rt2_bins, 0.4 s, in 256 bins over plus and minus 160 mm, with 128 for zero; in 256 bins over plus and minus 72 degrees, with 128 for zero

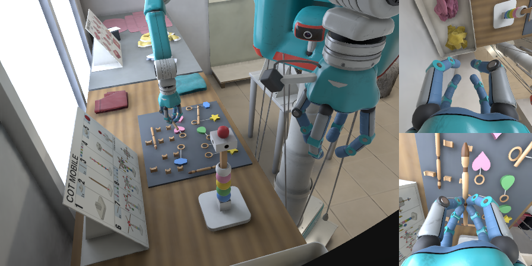R 373 -379 121, 1 0 -100, -38 93 -1, 9, tips 0 -11 122, 11 0 122, 0 11 122, -11 0 122. L 604 256 495, 0 0 -100, 0 -100 0, 30, tips 0 22 123, 22 0 123, 0 -22 123, -22 0 123. Base. Camera 946 348 771, -55 -56 -62, -68 73 -6

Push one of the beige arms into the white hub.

0 150 188 184 128 128 158 255 128 128 128 128 128 128 128 128 128 128 128 128 128 128 128 128 128 128 194 128 128 128 128 128 128 128 128 128 128 128 128 128 128 128
